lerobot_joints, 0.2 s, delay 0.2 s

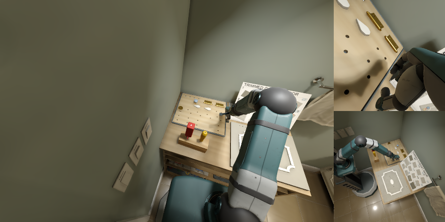R joints 8 51 95 1 -14, 665 -81 65, -8 -14 -99, 100 5 -9, 22, tips 16 21 106, 17 72 107, 6 44 74. Torso joints 691. Base. Camera 13 194 837, 60 18 -78, 28 -96 0
{"j1.pos": 8.3, "j2.pos": 51.1, "j3.pos": 95.5, "j4.pos": 0.5, "j5.pos": -14.1, "grip.pos": 23, "thumb_x.pos": 16.2, "thumb_y.pos": 21.0, "thumb_z.pos": 105.9, "index_x.pos": 16.6, "index_y.pos": 72.4, "index_z.pos": 107.4, "middle_x.pos": 6.3, "middle_y.pos": 43.8, "middle_z.pos": 73.8, "t1.pos": 691.0, "forward.pos": 0.0, "left.pos": 0.0, "turn_left.pos": 0.0}

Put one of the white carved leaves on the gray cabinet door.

{"j1.pos": 0.8, "j2.pos": 57.9, "j3.pos": 84.7, "j4.pos": 0.3, "j5.pos": -15.3, "grip.pos": 24, "thumb_x.pos": 16.2, "thumb_y.pos": 20.5, "thumb_z.pos": 105.9, "index_x.pos": 16.0, "index_y.pos": 72.6, "index_z.pos": 107.4, "middle_x.pos": 6.3, "middle_y.pos": 43.9, "middle_z.pos": 74.0, "t1.pos": 691.0, "forward.pos": 0.0, "left.pos": 0.0, "turn_left.pos": 0.0}
